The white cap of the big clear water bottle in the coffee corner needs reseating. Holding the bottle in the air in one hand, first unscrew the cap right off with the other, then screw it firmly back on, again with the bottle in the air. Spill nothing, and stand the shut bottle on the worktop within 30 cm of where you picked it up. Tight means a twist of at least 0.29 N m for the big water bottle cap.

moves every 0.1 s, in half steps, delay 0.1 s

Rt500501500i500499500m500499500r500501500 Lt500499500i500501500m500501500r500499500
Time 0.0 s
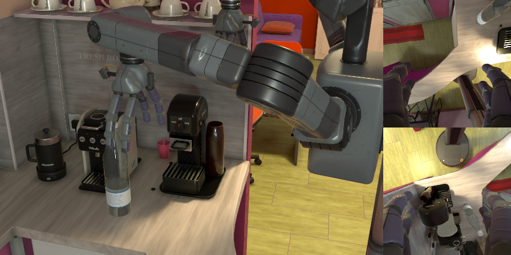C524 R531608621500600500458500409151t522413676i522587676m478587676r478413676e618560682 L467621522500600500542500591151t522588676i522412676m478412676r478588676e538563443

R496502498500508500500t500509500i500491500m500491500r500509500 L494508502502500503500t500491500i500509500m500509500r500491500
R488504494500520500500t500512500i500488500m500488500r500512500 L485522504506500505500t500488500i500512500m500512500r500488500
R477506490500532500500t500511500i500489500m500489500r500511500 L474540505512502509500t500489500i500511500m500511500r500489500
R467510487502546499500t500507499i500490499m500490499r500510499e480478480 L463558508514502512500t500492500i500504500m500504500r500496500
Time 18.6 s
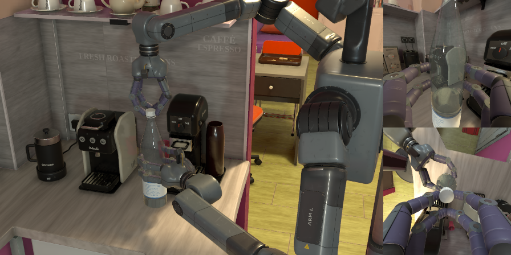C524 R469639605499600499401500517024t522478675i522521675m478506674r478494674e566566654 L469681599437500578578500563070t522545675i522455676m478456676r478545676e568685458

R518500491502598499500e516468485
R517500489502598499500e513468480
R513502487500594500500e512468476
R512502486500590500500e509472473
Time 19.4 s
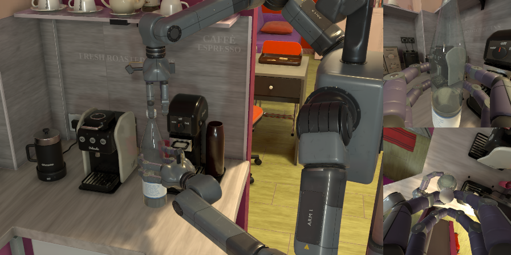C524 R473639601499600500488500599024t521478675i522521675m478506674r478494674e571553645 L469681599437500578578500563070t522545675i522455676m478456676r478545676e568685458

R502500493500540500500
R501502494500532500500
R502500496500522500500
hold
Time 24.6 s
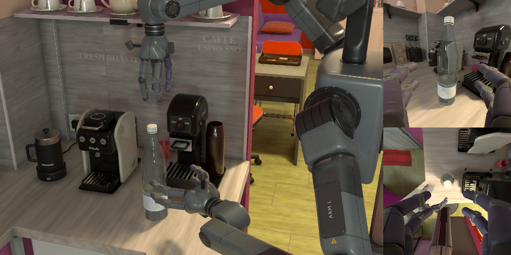C524 R474622599499600500522500597070t522456676i522545676m478544676r478456676e574548641 L487690576437500578578499563135t522577676i522423676m478423676r478577676e580666435

hold
hold
hold
hold
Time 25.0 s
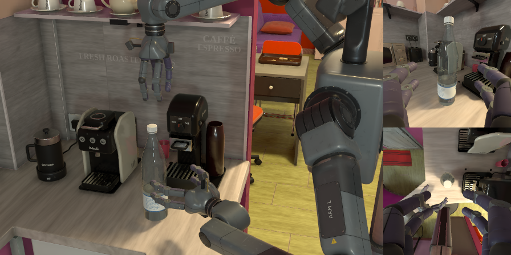C524 R474622599499600500522500597070t522456676i522545676m478544676r478456676e574548641 L487690576437500578578499563135t522577676i522423676m478423676r478577676e580666435

hold
hold
hold
hold
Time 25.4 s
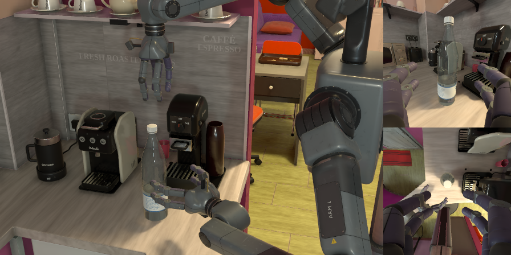C524 R474622599499600500522500597070t522456676i522545676m478544676r478456676e574548641 L487690576437500578578499563135t522577676i522423676m478423676r478577676e580666435

done
